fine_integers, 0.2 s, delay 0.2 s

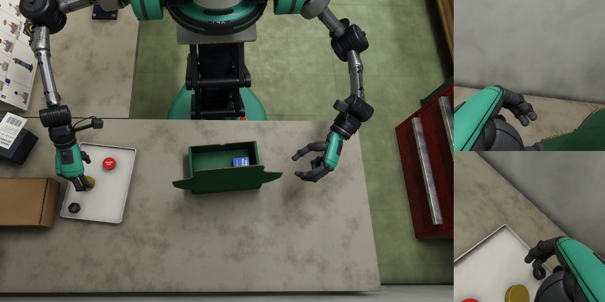R 521 -435 105, 0 1 -100, 100 3 0, 64, tips 15 7 124, 24 86 126, 6 86 125, -10 40 66, -22 39 59. L 574 195 225, 9 -81 -57, -100 -8 -4, 31, tips 15 -24 124, 23 -70 125, 6 -70 125, -10 -40 66, -22 -39 59. Base. Camera 831 -54 1111, -33 5 -94, 8 100 3
52079,-43477,10525,-21901,-22475,-83,6357,1483,733,12439,2404,8590,12557,610,8592,12540,-979,3982,6588,-2153,3889,5938,57448,19500,22501,17145,-16140,9375,3120,1526,-2362,12399,2342,-6993,12547,631,-6971,12517,-986,-4019,6600,-2166,-3900,5926,0,0,0

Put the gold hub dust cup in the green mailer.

52342,-48088,10341,-21826,-22557,-73,6417,1495,713,12439,2402,8608,12557,606,8609,12543,-983,3975,6579,-2131,3885,5944,57454,19505,22496,17148,-16142,9371,3109,1539,-2337,12402,2358,-6961,12602,628,-7032,12591,-1038,-4024,6627,-2148,-3907,5920,-3,4,0
